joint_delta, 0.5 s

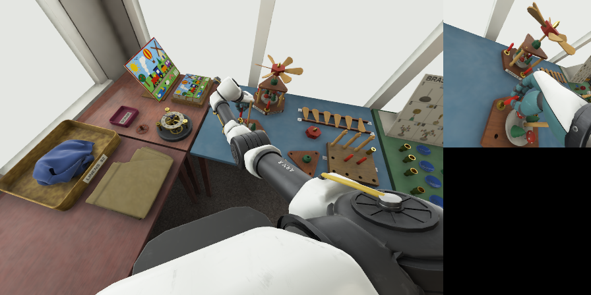R joints 48 0 36 -38 -70 77, 637 -332 113, 3 -3 -100, 37 -93 4, 3, tips 15 37 124, 23 56 125, 6 55 124, -10 43 56, -22 42 50. Torso joints 442. Base. Camera 60 -26 732, 52 -18 -84, -32 -95 0

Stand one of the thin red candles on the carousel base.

R492500498497517510497t501518493i498491497m500492495r500499500l500500500 B500500500
